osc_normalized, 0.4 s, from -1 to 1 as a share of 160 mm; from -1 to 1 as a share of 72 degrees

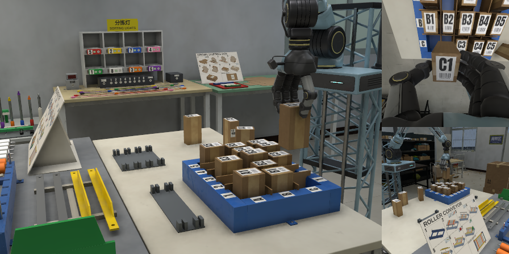R 587 276 297, -1 -1 -100, -31 -95 1, 53, tips 0 -39 175, 30 37 178, 0 37 178, -30 37 178. Camera 1575 1032 548, -59 -77 -25, -79 61 -2

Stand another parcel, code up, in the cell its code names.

[0.104, 0.287, -0.074, 0.000, 0.001, 0.009, 0.50, 0.000, 0.000, 0.000, 0.000, 0.000, 0.000, 0.000, 0.000, 0.000, 0.000, 0.000, 0.000]
